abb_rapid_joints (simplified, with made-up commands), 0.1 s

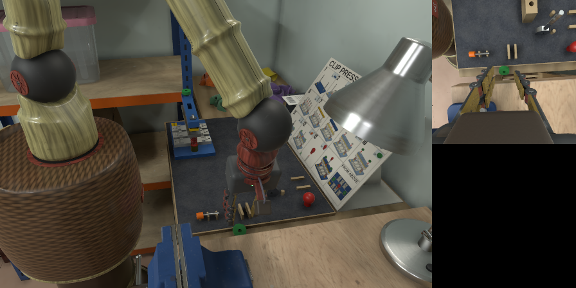R joints 38 12 39 93 18 49 -142, 443 -240 51, -1 30 -95, 100 2 0, 44. Torso joints 249. Camera 309 -720 551, 13 83 -55, 99 -15 0
MoveAbsJ [38.0,11.8,38.9,93.3,18.2,48.5,-142.5], v10, fine, tool0;
g_MoveTo 44.1;
Set_torso [248.8];

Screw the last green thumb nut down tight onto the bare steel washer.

MoveAbsJ [38.0,13.0,39.8,92.8,18.3,46.5,-142.9], v150, fine, tool0;
